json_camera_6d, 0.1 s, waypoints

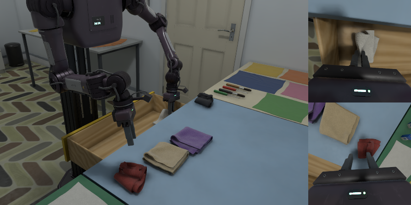R -80 129 890, 17 94 30, -7 31 -95, 42. L 99 58 1489, -3 97 25, -61 18 -77, 9. Base. Camera 1425, 2 -90 -45
{"right": {"position": [-0.080, 0.129, 0.890], "rotation": [0.982, -0.145, -0.120, -0.070, 0.313, -0.947], "gripper": 0.042}, "left": {"position": [0.099, 0.058, 1.489], "rotation": [0.792, 0.176, -0.585, -0.610, 0.182, -0.771], "gripper": 0.009}, "base": [0.000, 0.000, 0.000]}

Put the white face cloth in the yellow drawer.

{"right": {"position": [-0.080, 0.129, 0.890], "rotation": [0.982, -0.145, -0.121, -0.070, 0.314, -0.947], "gripper": 0.042}, "left": {"position": [0.107, 0.072, 1.501], "rotation": [0.790, 0.174, -0.588, -0.612, 0.291, -0.735], "gripper": 0.006}, "base": [0.000, -0.001, 0.000]}
